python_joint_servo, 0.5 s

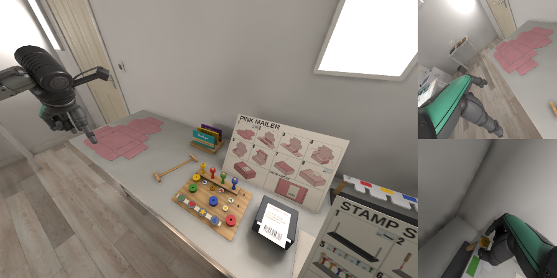R joints 94 63 -113 44 69 -75 98, 453 -717 128, 1 0 -100, -33 -94 0, 21, tips 16 21 124, 15 70 126, 6 43 71, -10 40 63, -22 40 57. L joints 112 85 -90 116 60 -106 88, 427 452 327, 1 0 -100, -42 -91 -1, 96, tips 15 12 123, 24 -106 124, 6 -107 125, -10 -40 66, -21 -39 59. Torso joints 297. Base. Head 9 31. Camera 121 14 569, 80 13 -58, 15 -99 -1
right.servo_j([1.637, 1.108, -1.968, 0.772, 1.198, -1.313, 1.716])
right.gripper.move(0.021)
right.move_thumb(0.016, 0.021, 0.124)
right.move_index(0.015, 0.070, 0.126)
right.move_middle(0.006, 0.043, 0.071)
right.move_ring(-0.010, 0.040, 0.063)
right.move_little(-0.022, 0.040, 0.057)
left.servo_j([1.951, 1.476, -1.579, 2.026, 1.056, -1.850, 1.531])
left.gripper.move(0.096)
left.move_thumb(0.015, 0.012, 0.123)
left.move_index(0.024, -0.106, 0.124)
left.move_middle(0.006, -0.107, 0.125)
left.move_ring(-0.010, -0.040, 0.066)
left.move_little(-0.021, -0.039, 0.059)
torso.move(0.297)
base.move(0.000, 0.000, 0.000)
head.move(0.150, 0.550)

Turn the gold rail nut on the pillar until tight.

right.servo_j([1.684, 1.405, -1.927, 1.133, 1.087, -0.954, 1.218])
right.gripper.move(0.020)
right.move_thumb(0.016, 0.022, 0.124)
right.move_middle(0.006, 0.043, 0.074)
right.move_ring(-0.010, 0.040, 0.066)
right.move_little(-0.022, 0.040, 0.058)
left.servo_j([1.951, 1.475, -1.579, 2.025, 1.055, -1.849, 1.530])
left.move_thumb(0.016, 0.012, 0.123)
left.move_middle(0.005, -0.106, 0.125)
head.move(0.148, 0.550)
